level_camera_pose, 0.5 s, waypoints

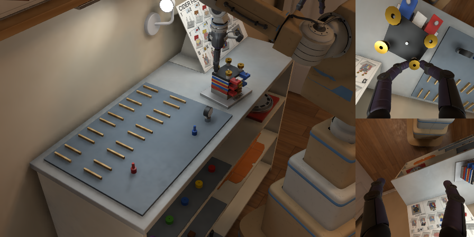R 503 605 1411, 0 100 0, -85 0 -52, 126, tips 0 -74 146, 0 74 147. L 145 740 1253, 0 100 0, -17 0 -99, 19, tips 0 17 146, 0 -18 146. Base. Camera 871, 0 62 78, 100 0 0
R626651603500600500415500448126t500500500i500500500 L536685563500600500483500401019t500500500i500500500 B500500500

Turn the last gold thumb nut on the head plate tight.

L536685563500600500407500464004t500489496i500517493 B500499500
